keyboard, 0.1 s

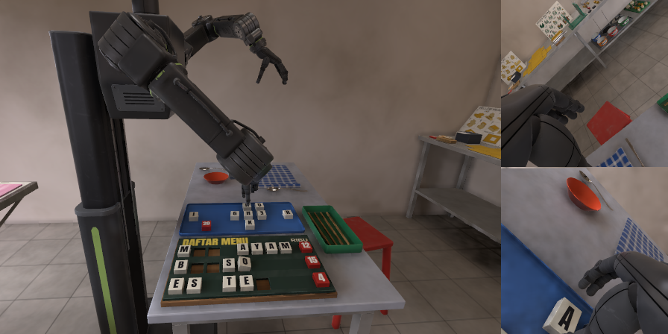R -1 435 902, 0 100 0, -15 0 99, 51, tips 13 7 105, 20 71 105, 6 71 105, -9 34 55, -18 33 50. L 78 12 1013, 0 100 0, -99 0 -11, 81, tips 13 10 103, 18 -89 104, 3 -90 105, -11 -90 102, -24 -88 86. Base. Camera 482, 1 32 95, 100 -3 0

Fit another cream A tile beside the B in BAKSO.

R> f1 x4 thumb 0 3 -1 index 0 -3 0 middle 0 -3 0
